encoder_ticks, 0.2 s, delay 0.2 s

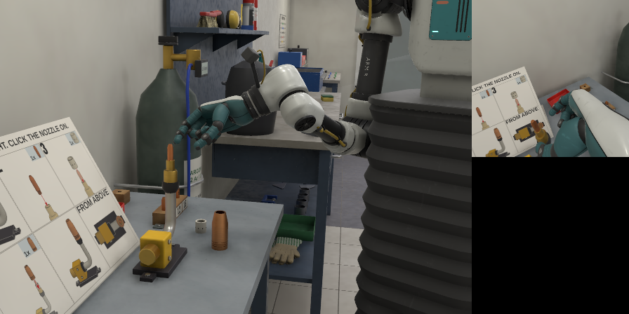R joints -2 3 116 -43 -74 114, 448 -365 1047, 78 -11 -62, -14 -99 0, 32, tips 16 15 125, 15 81 126, 6 44 75, -10 40 66, -21 39 60. Torso joints 462. Base. Camera 1182 364 1256, -75 -62 -23, -64 77 2
2025,2083,3363,1558,1210,3349,32,16,15,125,15,81,126,6,44,75,-10,40,66,-21,39,60,462,0,0,2048

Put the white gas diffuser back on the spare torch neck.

1875,2152,3407,1596,1286,3433,28,16,15,125,15,75,126,6,43,74,-10,40,66,-21,39,59,462,0,0,2048
